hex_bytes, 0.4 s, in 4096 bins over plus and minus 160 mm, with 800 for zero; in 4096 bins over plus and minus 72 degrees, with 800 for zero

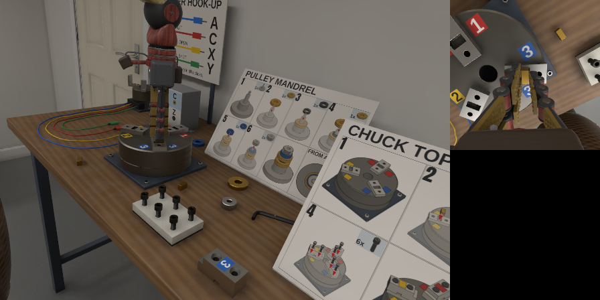R -136 283 710, -1 100 -1, 28 -1 -96, 11. Camera 408, 5 41 91, 99 -11 0

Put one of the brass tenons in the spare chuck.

7F780B805800800800FFA
